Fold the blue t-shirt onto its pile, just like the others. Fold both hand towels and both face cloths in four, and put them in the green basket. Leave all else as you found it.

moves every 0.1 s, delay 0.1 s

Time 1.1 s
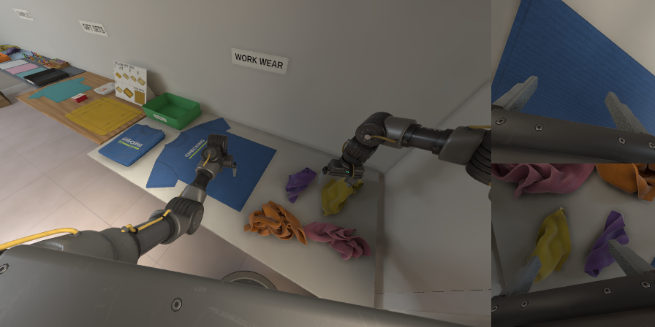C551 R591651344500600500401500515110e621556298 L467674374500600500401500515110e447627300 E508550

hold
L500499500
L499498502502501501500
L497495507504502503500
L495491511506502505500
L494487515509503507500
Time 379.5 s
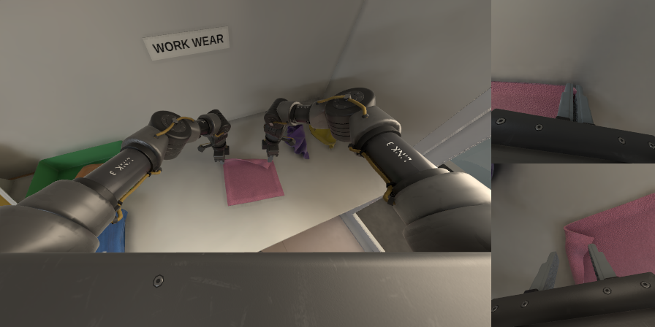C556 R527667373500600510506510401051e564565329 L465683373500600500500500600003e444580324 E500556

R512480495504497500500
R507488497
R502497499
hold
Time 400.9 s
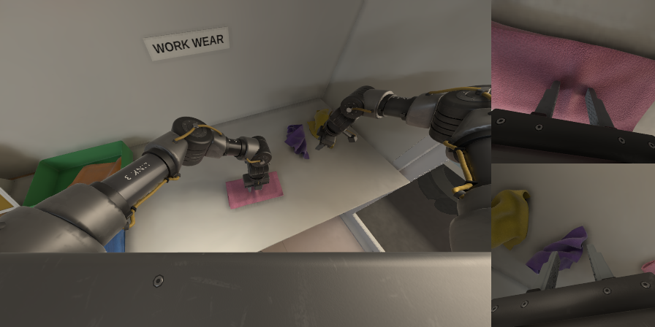C556 R585653380500597526466524409045e612557315 L507685335500600500597500522042e459582320 E500556

hold
hold
L499503500500500500492
hold
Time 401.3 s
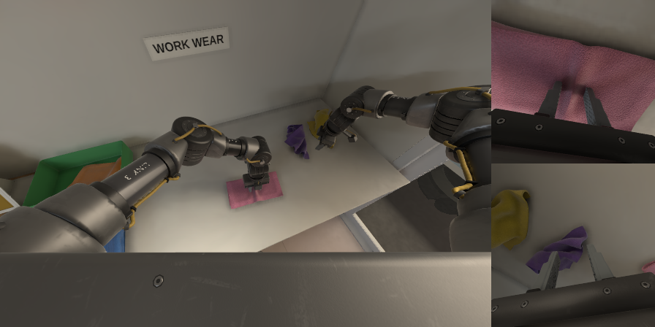C556 R585653380500597526466524409045e612557315 L507685335500600500597500522029e459582320 E500556

hold
hold
L499503499500500500493
hold
L499503500500500500492
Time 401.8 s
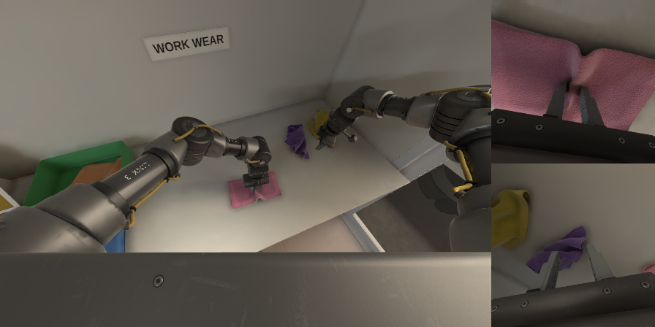C556 R585653380500597526466524409045e612557315 L507685335500600501598500522023e459582320 E500556

hold
L500503500500500500493
hold
L499503500499500500495
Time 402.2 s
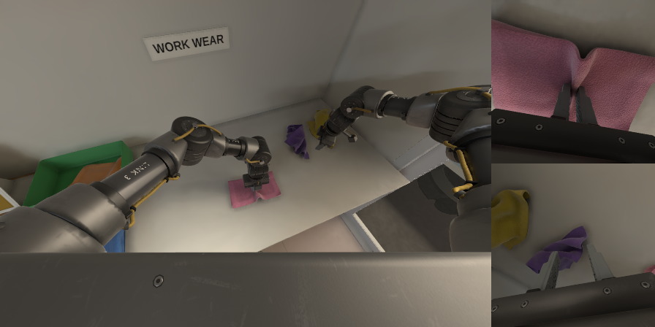C556 R585653380500597526466524409045e612557315 L507686335500600501598500522010e459582320 E500556

L499503500499500500495
hold
hold
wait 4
L499497500
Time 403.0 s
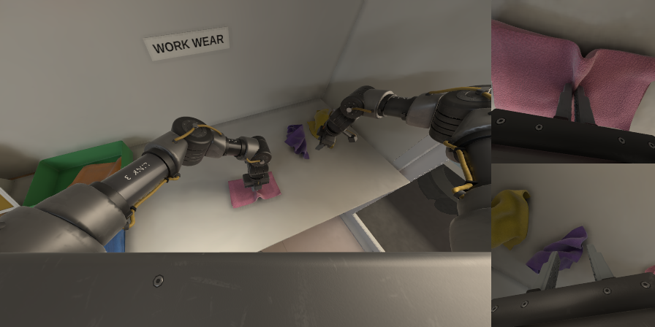C556 R585653380500597526466524409045e612557315 L507686335500600500598500522006e459582320 E500556

L499491500
L499482500
L500475500
L500472500
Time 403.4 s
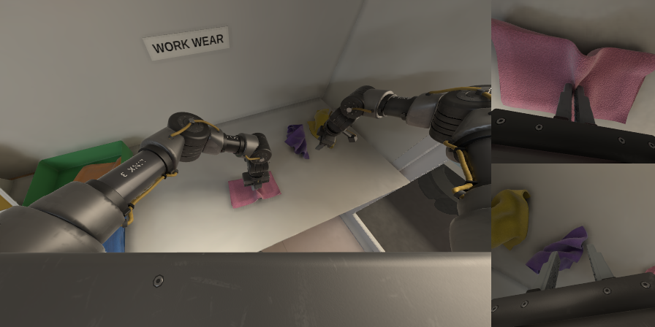C556 R585654380500597525466524409045e612557315 L507679334500600500598500522006e457577322 E500556

L500473499
L500472500
L500473500
L500473499
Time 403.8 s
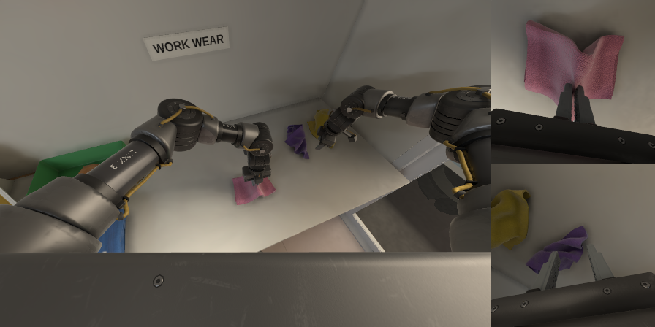C556 R585653380500597526466524409045e612557315 L507667334500600500598500522006e454570325 E500556

L500473499
L499472500
L499473500
L500472500e500478504
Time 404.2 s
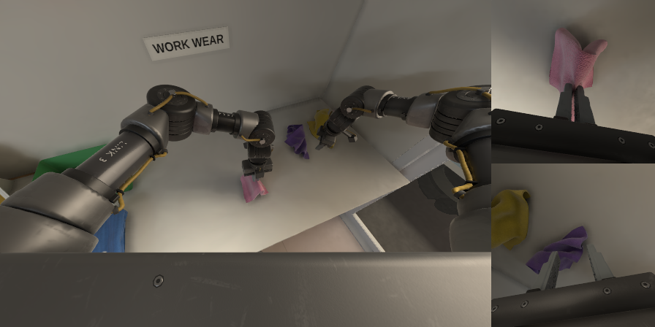C556 R585653380500597526466524409045e612557315 L507656334500600500598500522006e452562327 E500556

L500474499e501475503
L500478499e501477502
L500484499e501481501
L500492499
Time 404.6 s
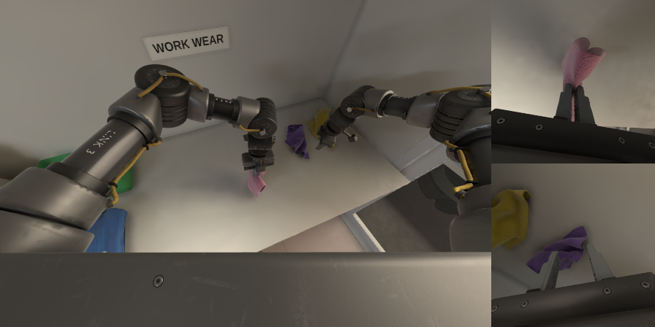C556 R585653380500597526466524409045e611557315 L507647334500600500598500522006e452553328 E500556

L500497500
hold
hold
hold
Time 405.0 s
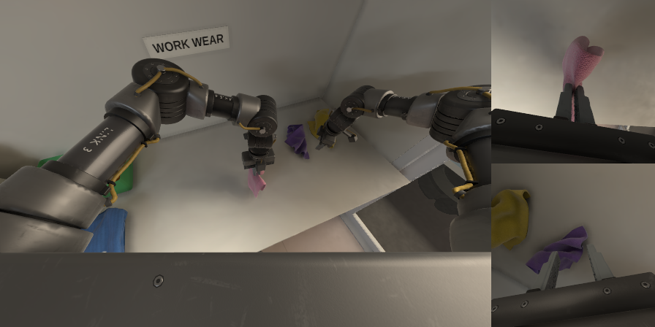C556 R585653380500597526466524409045e612557315 L507646334500600500598500522006e452551328 E500556

hold
hold
hold
hold
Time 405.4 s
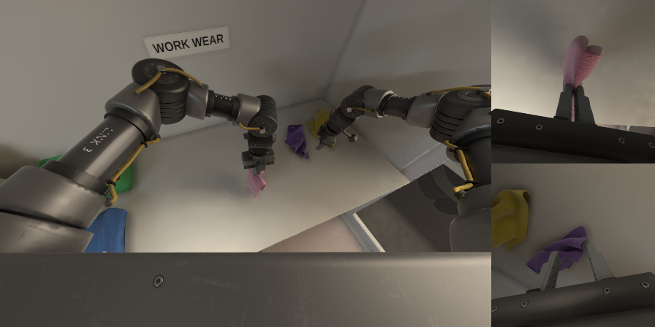C556 R585653380500597526466524409045e612557315 L507646334500600500598500522006e452552328 E500556

hold
hold
hold
hold
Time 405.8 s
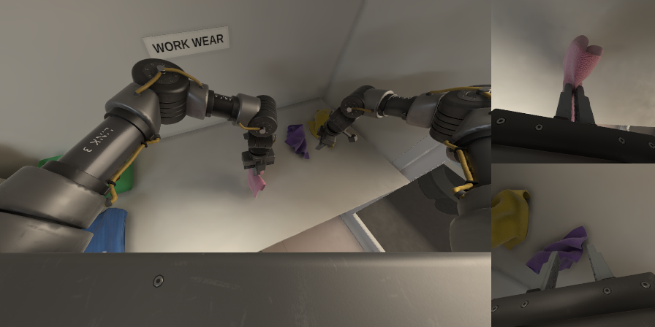C556 R585653380500597526466524409045e612557315 L507646334500600500598500522006e452552328 E500556

hold
hold
hold
R497500498499498503500
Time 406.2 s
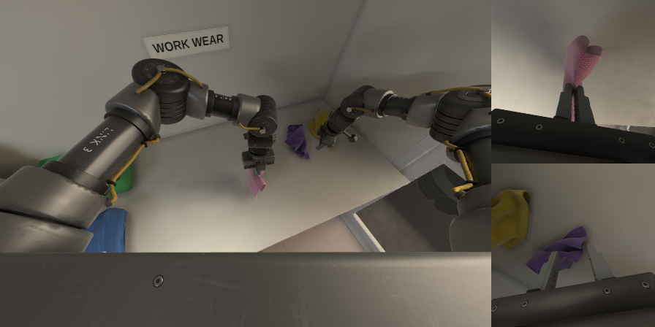C556 R585653380500597526466524409045e612557315 L507646334500600500598500522006e452552328 E500556

R494499495498496507500
R492499492497495511500
R490498490497494513500
R489498489496493514500
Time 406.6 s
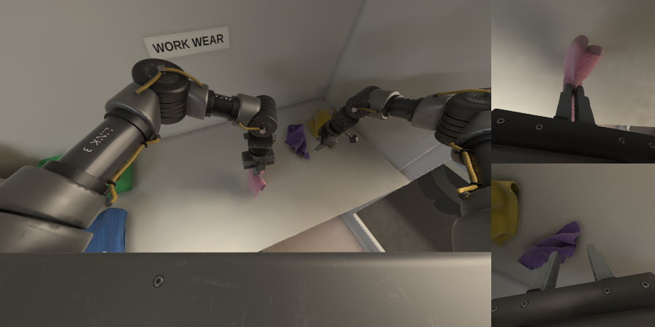C556 R582653377485597521470516406045e616557312 L507646334500600500598500522006e452552328 E500556

R487498489496492515500
R488499489496492515500
R488498489496492515500
R488498489495492516500
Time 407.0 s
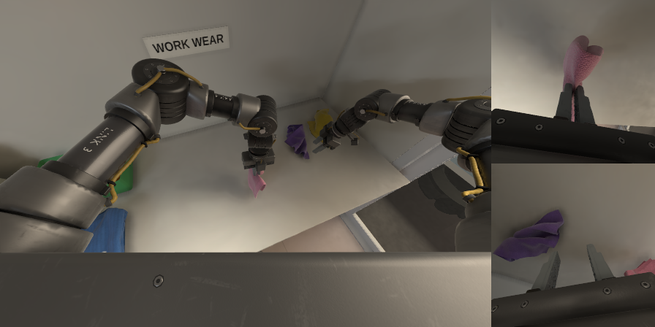C556 R577652373463592513479505402045e619560309 L507646334500600500598500522006e452552328 E500556

R488498489495493515500
R488498490496493515500
R488499489496492515500
R488499489496492515500
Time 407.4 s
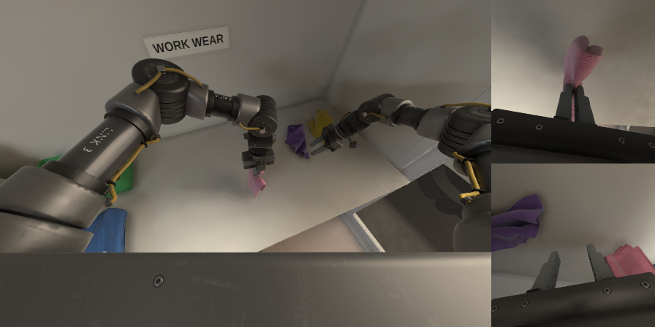C556 R572652368443582502490495401045e618564309 L507646334500600500598500522006e452552328 E500556

R488498489496493515500
R488498489496493515500
R488499489496493514500
R490500491496494511500
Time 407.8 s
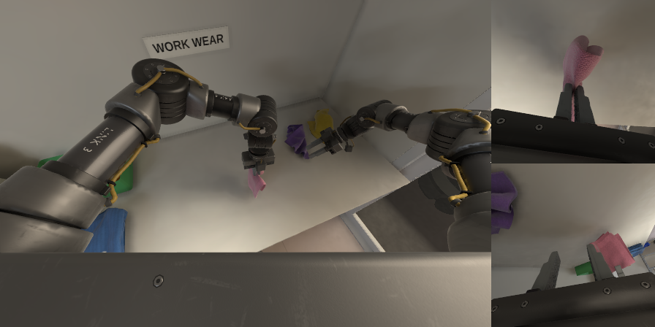C556 R567651364427568491502488401045e615569311 L507646334500600500598500522006e452552328 E500556

R492499494497495509500
R496499497
hold
hold
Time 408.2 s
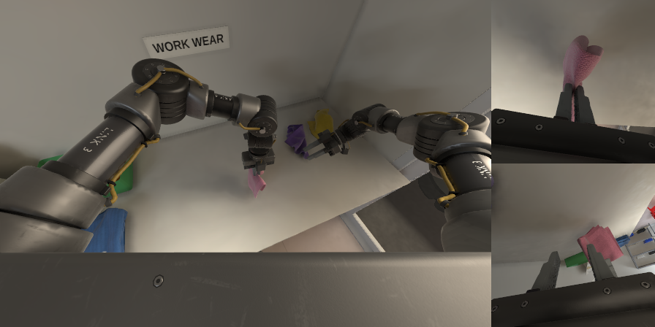C556 R565651362422562486507486401045e612571313 L507646334500600500598500522006e452552327 E500556

L498499504503499501500
L496498509505499501500
L494497514508500502500
L492497518510500502500
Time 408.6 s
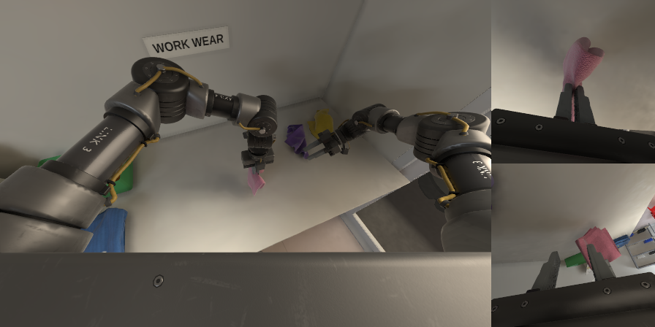C556 R565651362423562486507486401045e612571313 L506645337498600507597500523006e452550328 E500556

L492497519511500503500
L492497520511500503500
L492497519511500502500
L491497520511500502500
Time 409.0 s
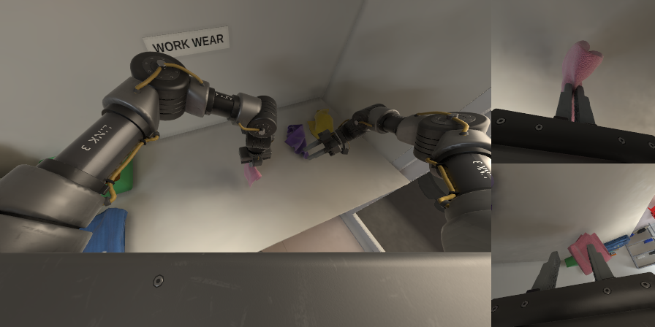C556 R565651362423562486507486401045e611571313 L502644346495597522597500522006e453548328 E500556

L491496520512500503500
L492496520512500503500
L492496519511500503500
L491497520511500503500
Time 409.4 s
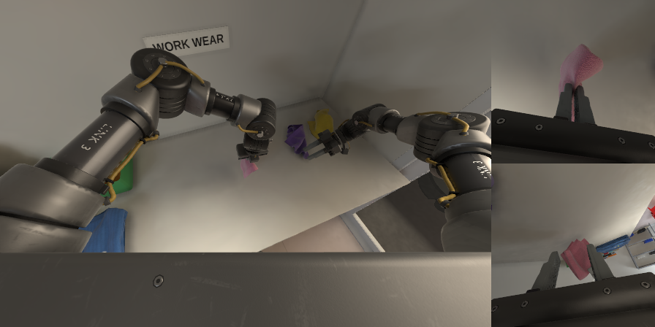C556 R565651362423562486507486401045e612571313 L499643354491592538597500522006e454547327 E500556

L491497520511500503500
L491497520511500502500
L492496520512500502500
L492497519511500503500
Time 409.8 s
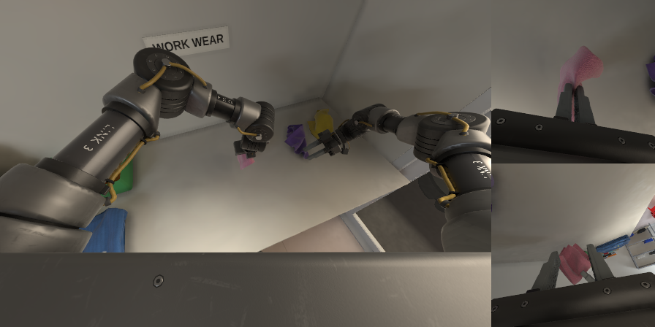C556 R565651362423562486507486401045e612571313 L495641363488585552597500523006e455547327 E500556

L494497515509500502500
L495498510507500501500
L497499505504500501500
hold
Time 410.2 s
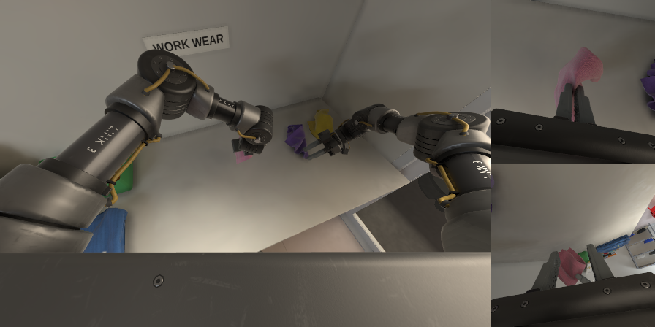C556 R565651362423562486507486401045e612571313 L493641367486579560597500523006e456548327 E500556

hold
hold
hold
hold
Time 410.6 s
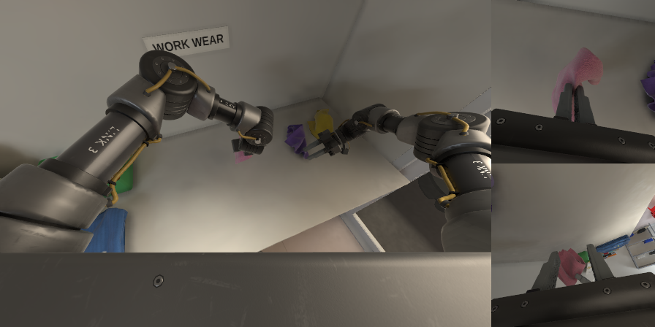C556 R565651362423562486507486401045e612571313 L493641368486579560597500523006e456548327 E500556

hold
hold
hold
hold
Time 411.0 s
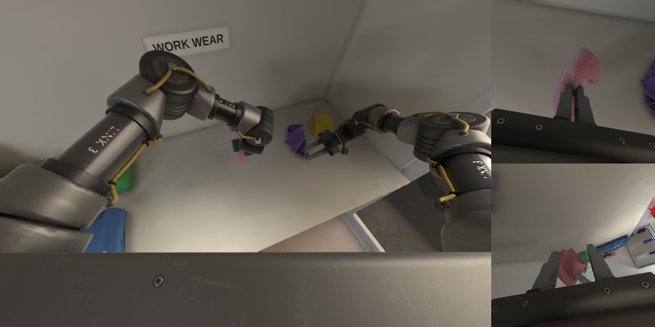C556 R565651362423562486507486401045e612571313 L493641367486579560597500523006e456548327 E500556

hold
hold
hold
hold
